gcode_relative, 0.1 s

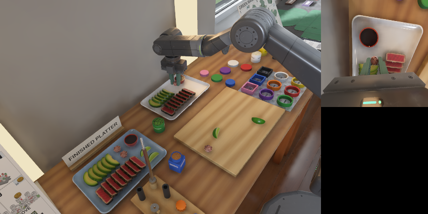R 806 -39 51, 0 0 -100, -98 -18 0, 22. Base. Camera 245 641 693, 53 -52 -67, -77 -63 -12

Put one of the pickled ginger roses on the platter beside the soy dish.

G91 G1 X0.1 Y0.2 Z-3.9 A0.0 B0.0 C0.0 S19.8
